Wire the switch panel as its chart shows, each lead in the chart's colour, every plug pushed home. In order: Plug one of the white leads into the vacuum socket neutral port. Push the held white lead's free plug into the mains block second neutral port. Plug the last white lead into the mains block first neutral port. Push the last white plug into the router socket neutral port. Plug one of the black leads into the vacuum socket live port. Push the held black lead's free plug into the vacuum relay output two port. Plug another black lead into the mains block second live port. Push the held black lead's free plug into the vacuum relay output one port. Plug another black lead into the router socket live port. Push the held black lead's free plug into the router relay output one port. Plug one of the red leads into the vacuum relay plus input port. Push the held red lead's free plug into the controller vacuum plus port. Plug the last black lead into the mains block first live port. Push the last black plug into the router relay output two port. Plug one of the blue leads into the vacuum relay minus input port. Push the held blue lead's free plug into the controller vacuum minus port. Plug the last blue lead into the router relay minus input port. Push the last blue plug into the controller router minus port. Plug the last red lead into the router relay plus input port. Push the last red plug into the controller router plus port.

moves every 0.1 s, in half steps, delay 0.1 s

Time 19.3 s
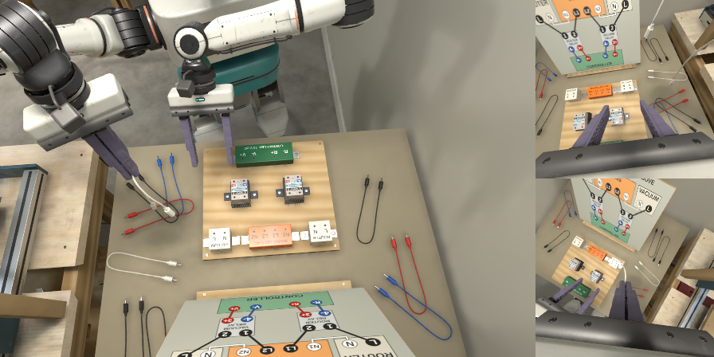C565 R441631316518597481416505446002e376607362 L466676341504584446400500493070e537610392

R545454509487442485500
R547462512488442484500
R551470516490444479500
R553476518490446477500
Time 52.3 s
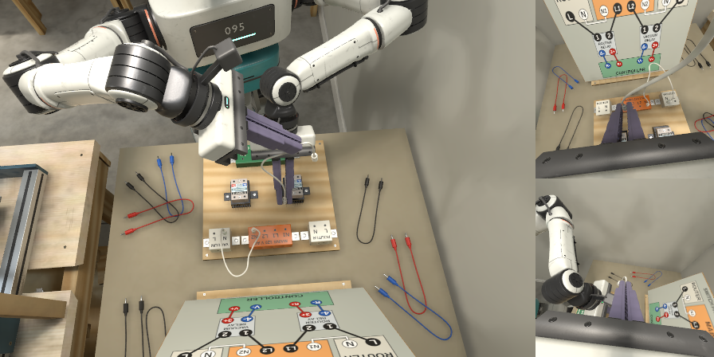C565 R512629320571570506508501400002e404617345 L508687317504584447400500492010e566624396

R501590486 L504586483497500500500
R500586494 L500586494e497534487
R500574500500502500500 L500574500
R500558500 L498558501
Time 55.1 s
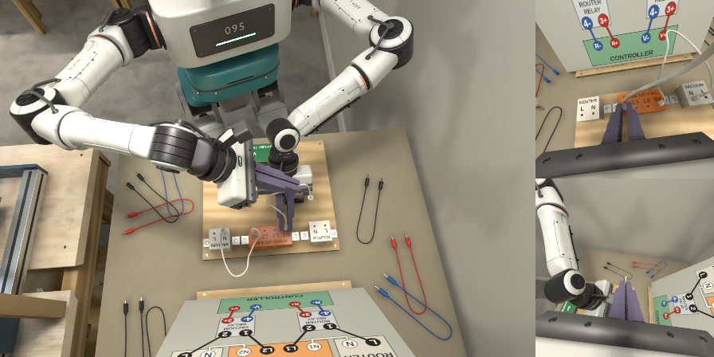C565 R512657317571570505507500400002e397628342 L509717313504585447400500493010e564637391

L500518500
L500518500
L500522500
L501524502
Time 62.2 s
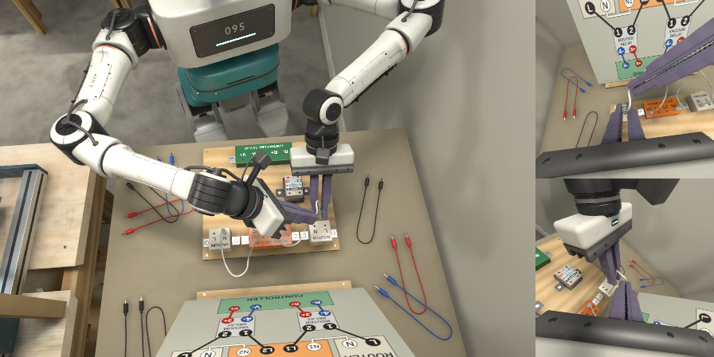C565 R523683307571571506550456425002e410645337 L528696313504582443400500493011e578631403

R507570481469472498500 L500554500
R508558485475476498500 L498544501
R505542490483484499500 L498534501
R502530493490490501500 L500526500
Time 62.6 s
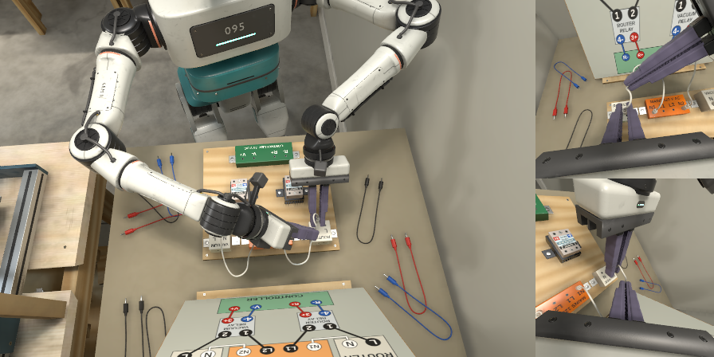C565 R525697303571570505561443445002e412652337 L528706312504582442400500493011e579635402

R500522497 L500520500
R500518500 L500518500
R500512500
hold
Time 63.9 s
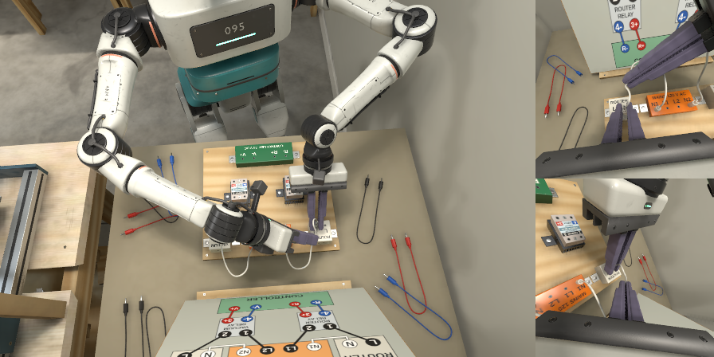C565 R525703302570571505563441450002e414655337 L528714312504583444400500493011e578638400

R500500500 L501514502
L501518502
L501520502
L501520502
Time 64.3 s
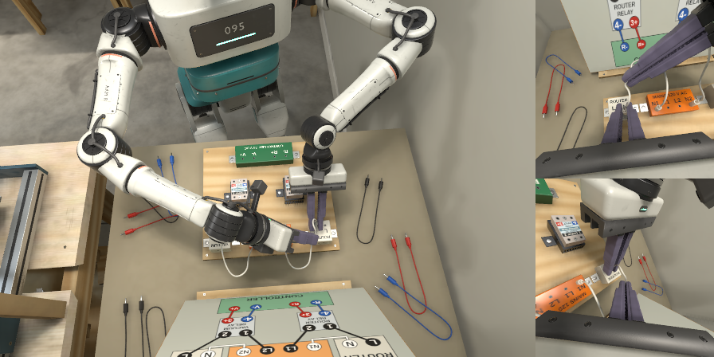C565 R525702302570571505563441450002e413655337 L528715313504583444400500493011e578639400

L501524502
L501528502
L501528502
hold
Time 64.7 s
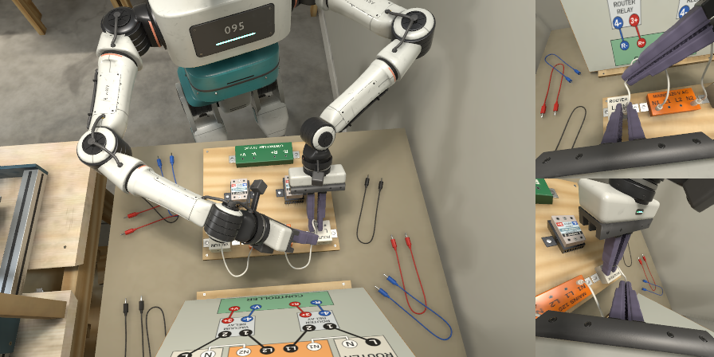C565 R525702302570571505563441450002e413655337 L528717313504582443400500493011e578640400

hold
R502502499500500500513 L501510502503500500510
L501502502501500502508
L501500502500500500500
R497496500e493488501
R480486499e482488500
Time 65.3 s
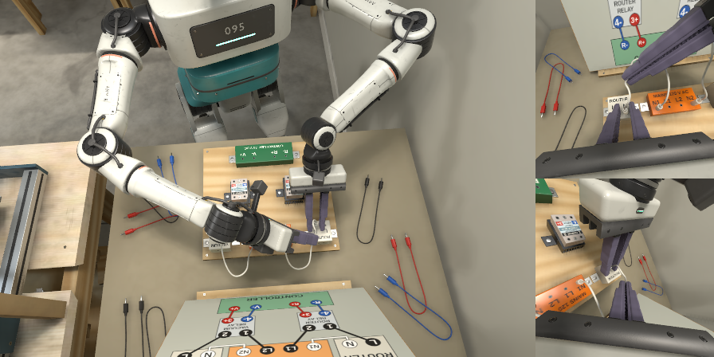C565 R525703302570571505563441450014e413654337 L529717313504583444400500493019e578640400

R459472496e462484502 L498496501
R432460495497498503500 L498480513503500500500
R411452495494498505509 L498460523
R395452495487496509500 L499442530503500500500
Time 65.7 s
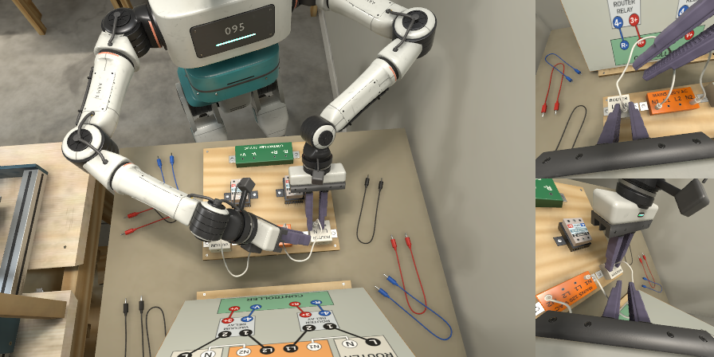C565 R514696301570572504564440452023e401650338 L528714314504583444400500493019e579637402

R388460496481494514500 L498432534503500500500e511456522
R384468497476490521500 L497412537e511446528
R381474497474490525500 L497394539e509442532
R378476497473488526500 L498390541503500500500e506442534
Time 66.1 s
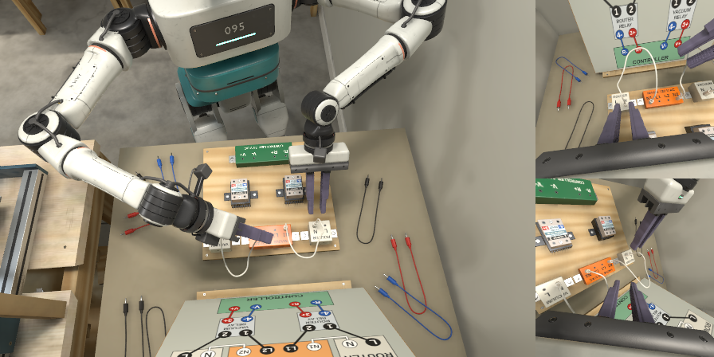C565 R490687300561579495573442465024e383643343 L528696322504583445400500493019e582627408

R377476495471488528500 L497398537e503450531
R376478494472488529500 L498420528
R377480490474488531500 L499446520
R380490477474486531500 L501472510
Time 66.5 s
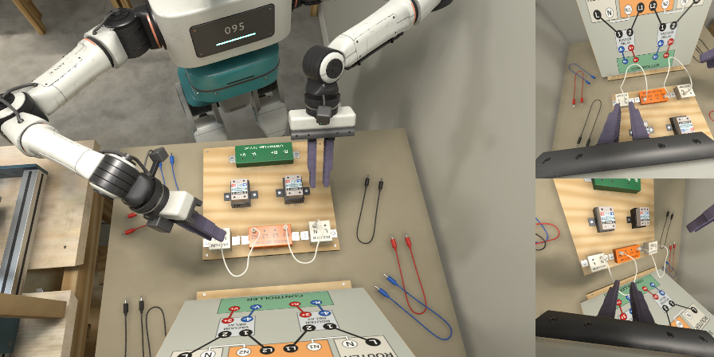C565 R466683299547586483584450481024e372639350 L527678329503584446400500493019e583619413

R382504462477486531500
R393522444480488528500
R406536431483490526500
R422550419484492522500e497504503
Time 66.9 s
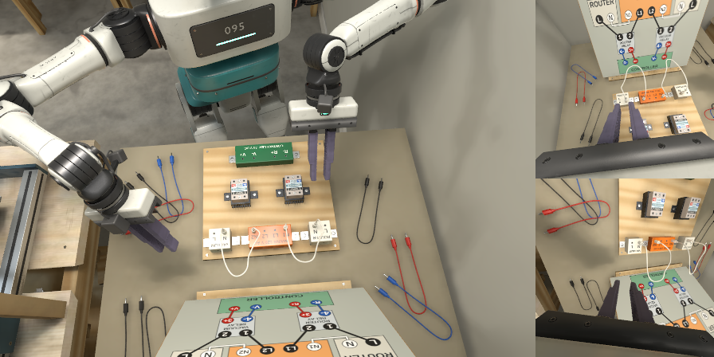C565 R439684289529591470595469499024e363641357 L527674330503584446400500493019e583618414

R435558413486494520500e508504493
R443560409486494517500e518516481
R445562410488494516500e524518476
R444562408488496516500
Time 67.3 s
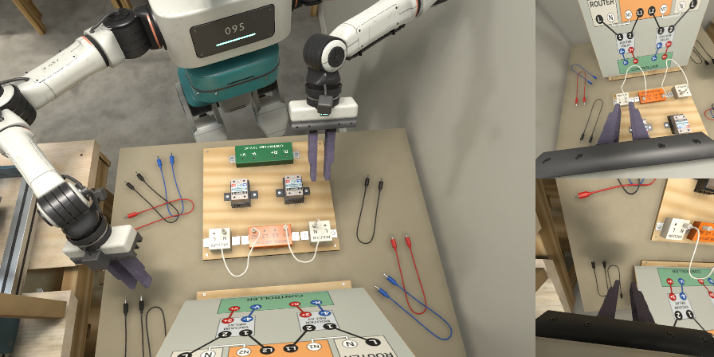C565 R427695273520591463598481506024e365642355 L527674330504584446400500493019e583618414

R447562408488496516500
R451560413489494515500
R456554422491494514500
R465540438491496511500
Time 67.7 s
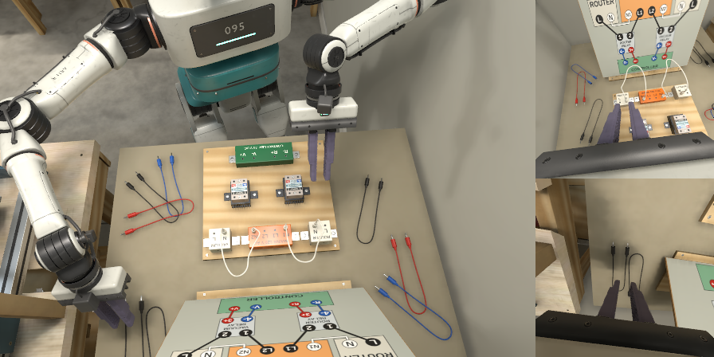C565 R414710252510590457599494512024e375648348 L527675330504584446400500493019e583618414

R476528457492498509500
R489514478
hold
hold
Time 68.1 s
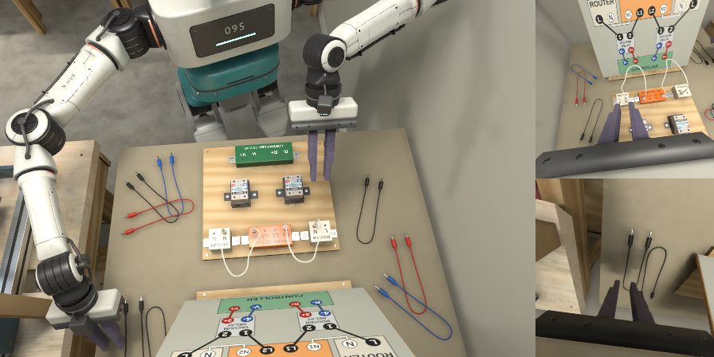C565 R409715244506588454599500514024e378650346 L527674330504584446400500493019e583618414

hold
R500520497503498500497
R500540494508496501500
R502550493508496501500
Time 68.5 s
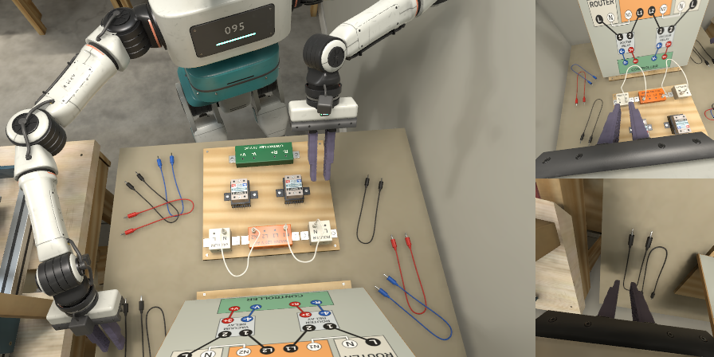C565 R409717244506589454599500514024e379650345 L527674330504584446400500493019e583618414

R503546495507498502500
R500538494504498502496
R502532493
R500524494500500500500
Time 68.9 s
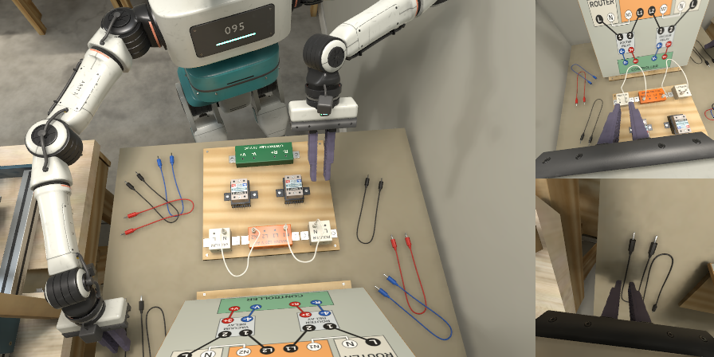C565 R409726243507591459599500516017e387655342 L527674330504584446400500493019e583618414

R500516497
R499510498
R502508499
R502506499
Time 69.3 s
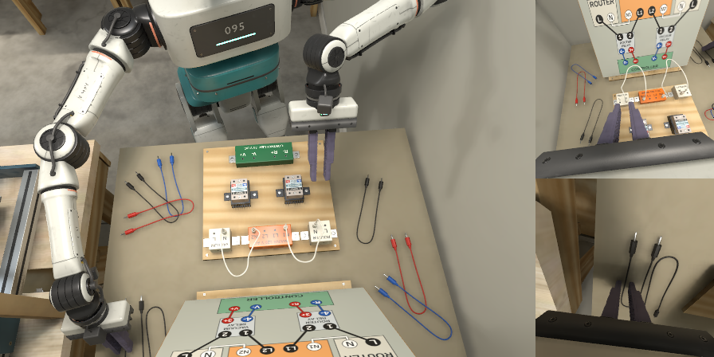C565 R409731242507591460599500516017e389657341 L527674330504584446400500493019e583618414

R502504499500500500497
hold
R502504499500500500497
R500504500500500500497
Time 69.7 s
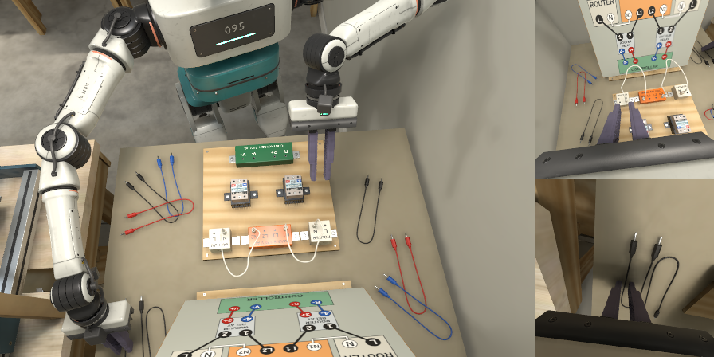C565 R409731242507591460599500516014e389657341 L527674330504584446400500493019e583618414

hold
R500504500500500500497
hold
R502504499500500500497
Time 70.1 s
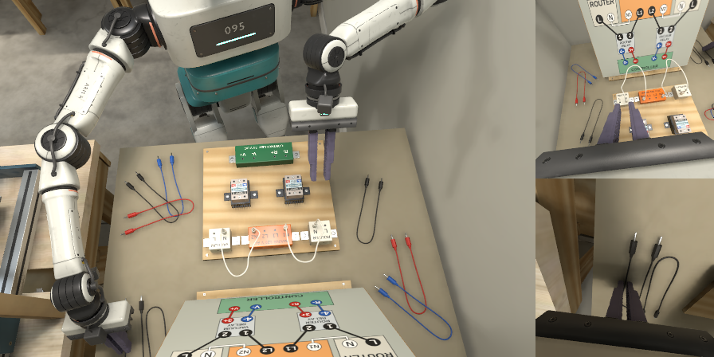C565 R409731242507591459599500516008e389657341 L527674330504584446400500493019e583618414

hold
hold
hold
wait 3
R500494500 L479500503
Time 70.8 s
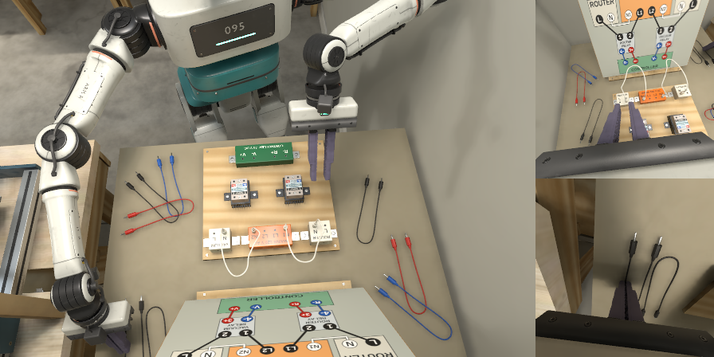C565 R409731242507591460599500516002e389657341 L527674330504584446400500493019e583618414

R500484503 L456502507
R500470506500504497497 L435502511
R499456508500506497500 L424500513
R499442511500508494500 L417500514
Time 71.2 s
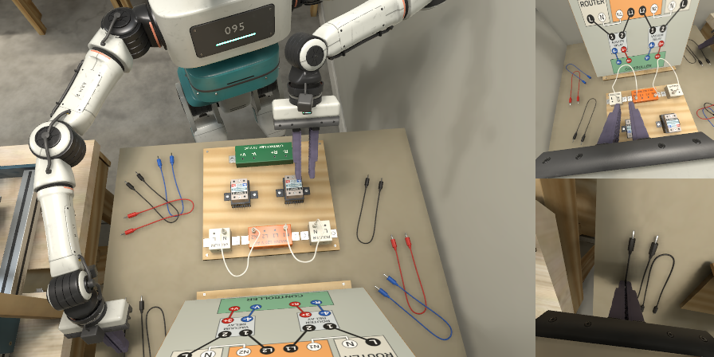C565 R410725243507591459599499514002e386654342 L514675332504584446400500493019e576615408

R500432516502512493506 L417502514
R503420519502516493506 L420502514500500500500
R506408522501518492500 L420502514
R505396527501520489500 L420502514e434482473
